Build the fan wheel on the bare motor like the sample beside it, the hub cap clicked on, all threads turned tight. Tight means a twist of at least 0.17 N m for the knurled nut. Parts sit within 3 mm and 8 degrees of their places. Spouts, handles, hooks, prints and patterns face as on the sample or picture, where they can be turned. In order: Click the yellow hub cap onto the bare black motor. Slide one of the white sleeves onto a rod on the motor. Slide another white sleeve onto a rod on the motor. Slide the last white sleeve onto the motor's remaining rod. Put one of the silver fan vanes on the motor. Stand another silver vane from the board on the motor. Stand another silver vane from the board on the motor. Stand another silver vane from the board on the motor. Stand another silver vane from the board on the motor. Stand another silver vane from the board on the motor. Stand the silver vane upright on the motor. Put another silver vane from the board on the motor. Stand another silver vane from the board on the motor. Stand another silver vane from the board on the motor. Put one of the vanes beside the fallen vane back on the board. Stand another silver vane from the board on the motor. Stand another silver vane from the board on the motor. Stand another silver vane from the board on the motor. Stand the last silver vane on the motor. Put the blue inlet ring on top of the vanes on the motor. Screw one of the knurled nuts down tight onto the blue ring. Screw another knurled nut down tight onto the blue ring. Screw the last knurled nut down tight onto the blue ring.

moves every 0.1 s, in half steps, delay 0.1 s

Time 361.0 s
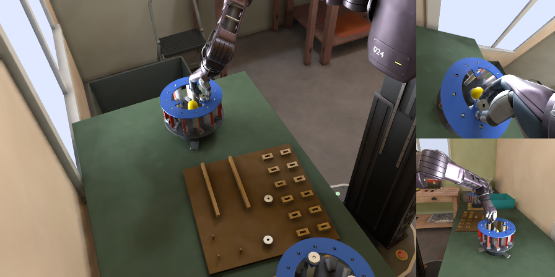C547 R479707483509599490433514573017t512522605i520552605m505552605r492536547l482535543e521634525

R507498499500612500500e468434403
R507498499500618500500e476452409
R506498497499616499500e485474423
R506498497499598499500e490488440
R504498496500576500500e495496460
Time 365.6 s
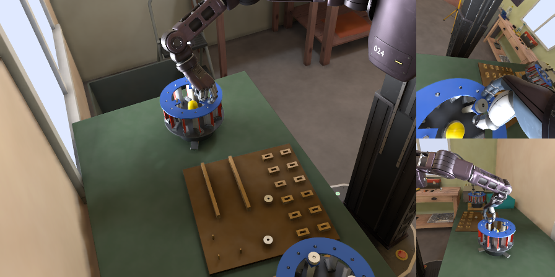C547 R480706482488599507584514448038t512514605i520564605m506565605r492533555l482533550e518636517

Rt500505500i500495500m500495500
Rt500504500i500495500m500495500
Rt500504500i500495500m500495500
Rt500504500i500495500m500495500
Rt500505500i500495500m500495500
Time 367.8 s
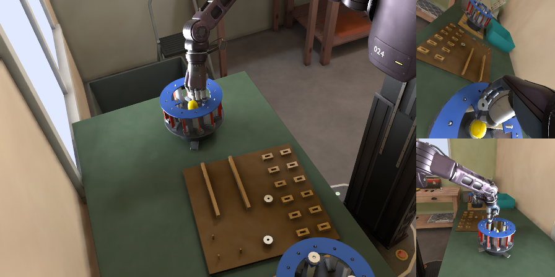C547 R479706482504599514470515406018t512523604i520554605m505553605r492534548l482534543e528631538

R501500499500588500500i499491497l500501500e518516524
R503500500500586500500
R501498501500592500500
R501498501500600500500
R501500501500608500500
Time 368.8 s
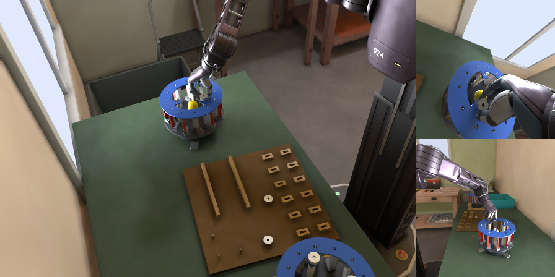C547 R479707483511599491417514554018t512523604i520553605m505553605r492535547l482535543e522635529

R506500500501620499500e463432400
R506498500503622500500e470438399
R504498499503610500500e479466415
R504498499501592499500e487486437
R503498500500560497500
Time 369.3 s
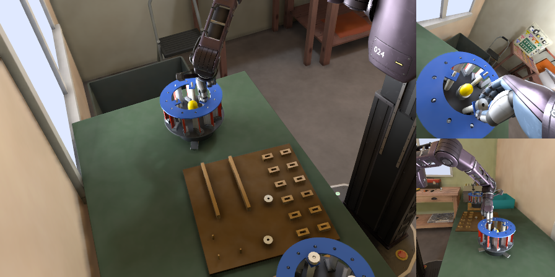C547 R480707483499599486502514599018t512523604i520554605m505553605r492535547l482535543e516623507

R503498500500528497500e498498483
hold
hold
Rm500495498r500501500
Rt501507498i499496499m500497499
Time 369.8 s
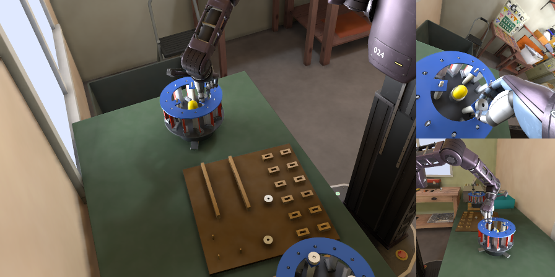C547 R480706483497599486521514597020t512521604i520554605m505553605r492536547l482535543e516623505

R503496500t500499500i500501500m500501500r500499500
Rt500498500i500502500m500502500r500499500
R501494499500496500500t500496500i500504500m500504500
R503494500500472500500t501492500i500510500m500510500r500500502l500499502
R501494501500442500500t501493500r500499503
R501494501500412500500t500496500l500498504e511476531
R500494500500390500500t500499500r500499505l500499502e514488553
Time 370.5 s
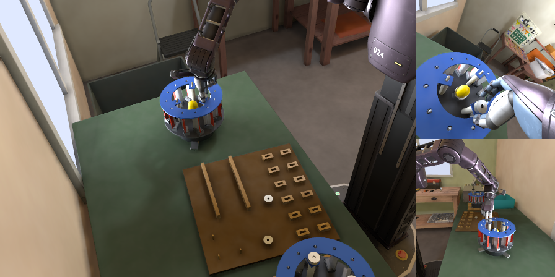C547 R479706483503599486484514598038t512514604i520564605m505564605r492534550l482534545e517620509

R500492497500382500500m501501500e521508580
R499492496499380501500l500500501e528530595
R499494496499380501500r500500502e537552605
R502494496500380500500l500500501e543566600
R500494497500380500500l500500501
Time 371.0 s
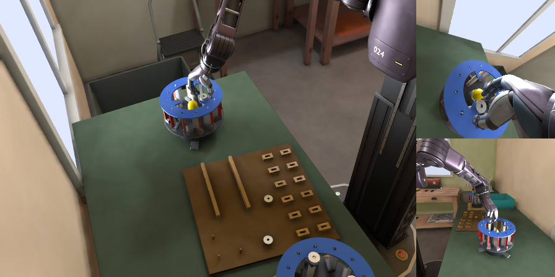C547 R479704482514599496407515532039t512513605i520565605m506564605r492533555l481533547e524629532

R500498497499380501500l501499503
R502500496499386501500e530516543
R502500496499392501500
R502498496500398500500
R502498496500404500500
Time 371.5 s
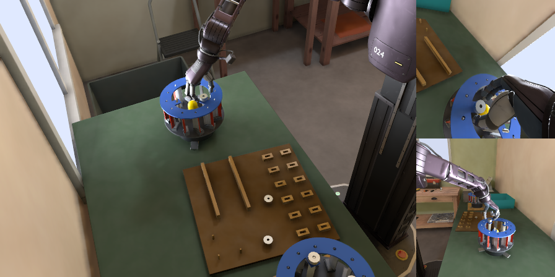C547 R479704482511599509422514439039t512513605i520565605m506564605r492533555l482532550e531632542

R504500496500404500500
R504502496500402500500
R506504497500398500500
R506506497500390500500
R506506497500382500500
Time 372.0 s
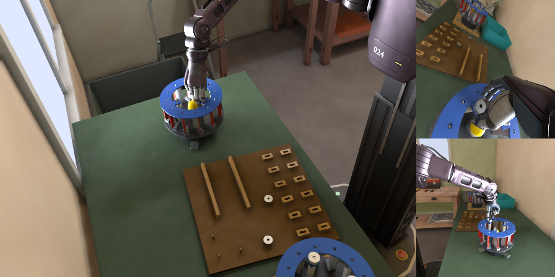C547 R479705482500599515500515401039t512513605i520565605m506564605r492533555l482532550e527636536

R506506497499380499500
R507506499499380499500e461514424
R506506500500394500500e466498427
R504504502501414501500e475472433
R501500501501446501500
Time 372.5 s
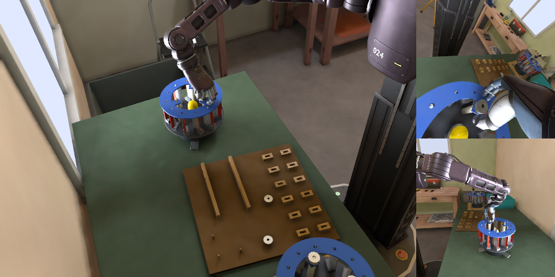C547 R480707482489599508581514443039t512513605i520565605m506564605r492533555l482532550e518637518

Re492484477
hold
hold
R503498500500500500500
hold
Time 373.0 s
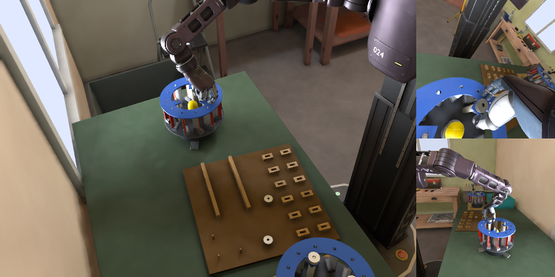C547 R480707482488599507586514452039t512513605i520565605m506564605r492533555l482532550e517635515

hold
Rt500505500i500495500m500496500
hold
Rt500505500i500495500m500496500
Rt500505500i500495500m500496500
Rt500504500i500495500m500496500
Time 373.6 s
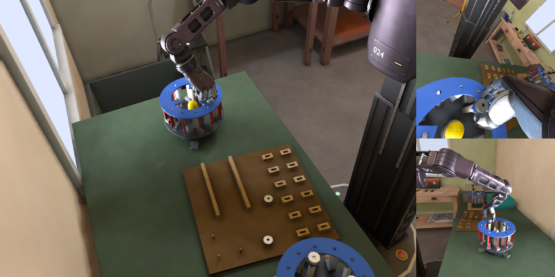C547 R480707482488599507586514452027t513519605i520558605m506559605r492533555l482532550e517635515

Rt500504500i500495500m500496500
Rt500505500i500495500m500496500
Rt500502500i499500500m500496500
Rt500499500m500496501
Rt500505499i499496499m500499500
Rt501511497i500493498m499497498r500501498l500501498
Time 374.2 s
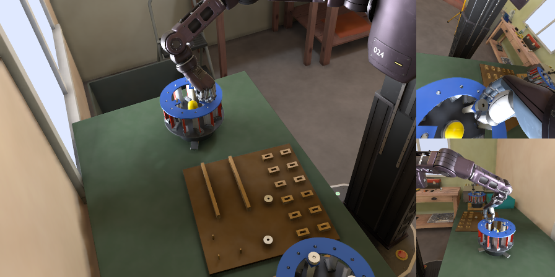C547 R480707482488599507586514452021t513521605i519555605m506554606r492533555l482532550e517635515

Rt501512497r500500497l501500498
Rt501512497i499493498m500496498l501500498
Rr500500498l500500498
R504498499500510500500r500500498l500500498
R503498497500536500500r500500498l500500498
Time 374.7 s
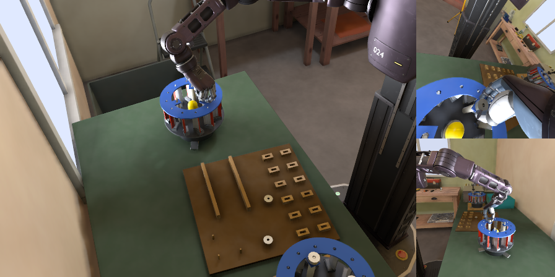C547 R480707482488599507585514449018t512523605i520554605m505554605r492534552l482533547e517635516

R501498499499568501500
R501498499500596503500i499494499r500500498l500501498
R501498499501612501500
R499498499500616500500t502512496i499493498m499495498r500501498l500501498e538496574
R499498499499616501500t503514496i499492498m499494498
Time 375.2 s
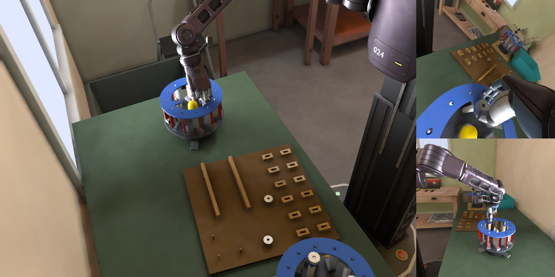C547 R480707482497599515520515403018t511524604i520554606m505555605r492534549l482534544e524633531

R500498500499608501500t503515496m500493498l500501499
R500498500499600501500i498491497m500494498r499501499
R500500500499594499500
R501500499499588499500e514502520
R503500500500588500500e512522519
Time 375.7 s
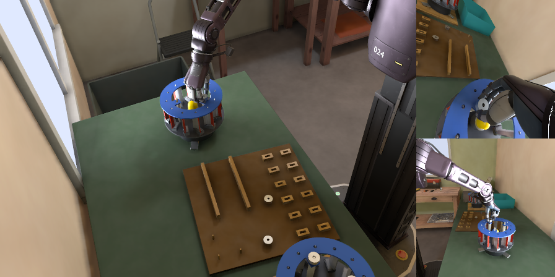C547 R479707482509599511438514423017t511524604i521553605m505554605r491535548l482535543e530631540

R501498501500594500500
R500498503500602500500
R501498501503608500500
R501500501503616500500
R503500503500620500500
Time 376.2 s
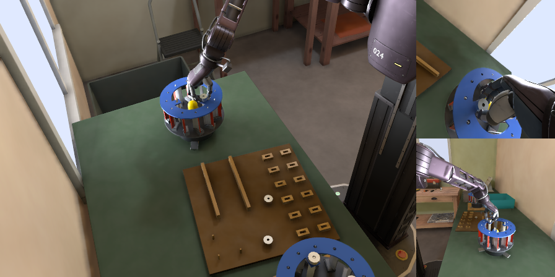C547 R479707482514599500401514502017t512524604i521554605m505554605r491535548l482535543e527634537

R503498503500622500500
R504500502500620500500
R506500500501620499500
R506498500501618499500e463430400
R504498502503618500500e471438403
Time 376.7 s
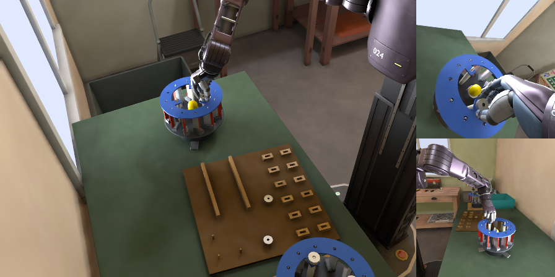C547 R480707483507599487455515588017t512524604i521554605m505554605r491535548l482535543e518628518

R506498500501606501500e482466423
R506498500501588501500e490482443
R504498502500554500500
R503498500500522500500t503511497i498492498m500496499r500501499
Ri498493498m500497499
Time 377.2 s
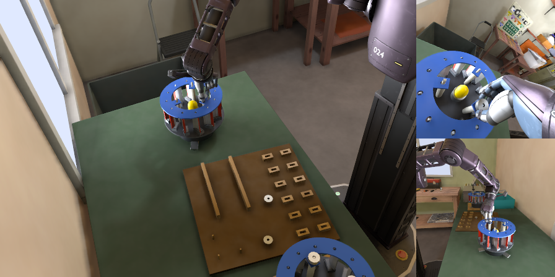C547 R480707483498599486517514598017t512524605i521553605m505554605r491535547l482535543e516623506

R503498500500500500500t503511497
hold
Rt502507498i499496499m500498499
R504496499t500502500i500499500m500499500
Rt500499500i500502500m500502500
R503496500t500497500i500503500m500504500
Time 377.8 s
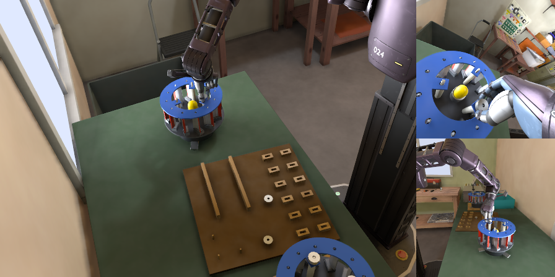C547 R480707483498599486517514598020t512522605i520555606m505554605r491536547l482535543e516623506

R503494500500492500500t500494500i500507500m500507500r500500501l500500501
R501494501500466500500t501491499i500510499m500509500r500499503e504486510
R501496501500438500500t501494500i500507500l500498504
R501494501500410500500t500497500m501504500r500499505l500499503
R500492500500390500500r500499504l501498503
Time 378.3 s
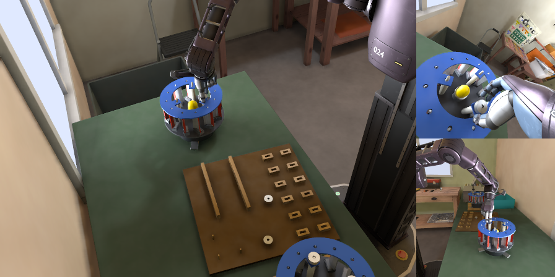C547 R479706483502599486487514598038t513514604i520565605m505564605r492535550l482534546e517620510

R500492497500382500500r500500503l501499502e522516581
R500494494499384501500r500500502l501499502e529542597
R499494496499384501500r500500502e539558604
R500494497500384500500l500500501e545558596
R501494499500384500500r500500501
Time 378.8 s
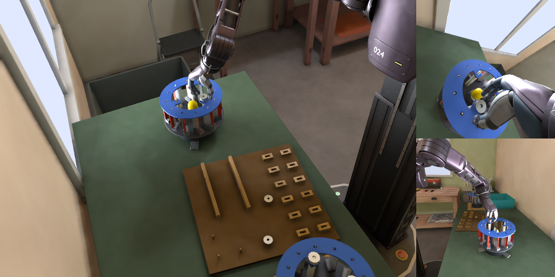C547 R479704482513599495408514537039t512513605i520565606m506565605r492534554l482532549e525629533

R500496497499384501500l500501501
R502498496499390501500
R502500496500396500500
R502500496499402499500
R502500496500406500500
